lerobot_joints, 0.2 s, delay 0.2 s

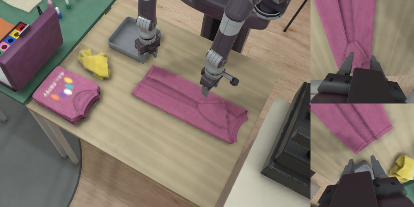R joints -2 21 60 93 0 7 -60, 344 -180 111, -1 0 -100, 88 -47 -1, 51. L joints -13 16 71 78 -1 17 -89, 352 123 110, -4 1 -100, -98 21 4, 51. Torso joints 837. Base. Camera 1085 298 1300, -41 -25 -88, -51 86 0
{"right_j1.pos": -1.9, "right_j2.pos": 21.1, "right_j3.pos": 59.6, "right_j4.pos": 92.8, "right_j5.pos": 0.2, "right_j6.pos": 6.9, "right_j7.pos": -60.0, "right_grip.pos": 54, "left_j1.pos": -12.8, "left_j2.pos": 15.9, "left_j3.pos": 71.0, "left_j4.pos": 78.2, "left_j5.pos": -0.6, "left_j6.pos": 17.0, "left_j7.pos": -89.1, "left_grip.pos": 54, "t1.pos": 836.7, "forward.pos": 0.0, "left.pos": 0.0, "turn_left.pos": 0.0}

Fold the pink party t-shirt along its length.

{"right_j1.pos": -1.2, "right_j2.pos": 21.1, "right_j3.pos": 60.4, "right_j4.pos": 93.5, "right_j5.pos": 0.2, "right_j6.pos": 4.7, "right_j7.pos": -50.1, "right_grip.pos": 49, "left_j1.pos": -17.3, "left_j2.pos": 24.8, "left_j3.pos": 64.5, "left_j4.pos": 68.5, "left_j5.pos": -0.3, "left_j6.pos": 23.1, "left_j7.pos": -98.2, "left_grip.pos": 49, "t1.pos": 836.7, "forward.pos": -0.2, "left.pos": 0.0, "turn_left.pos": 0.0}
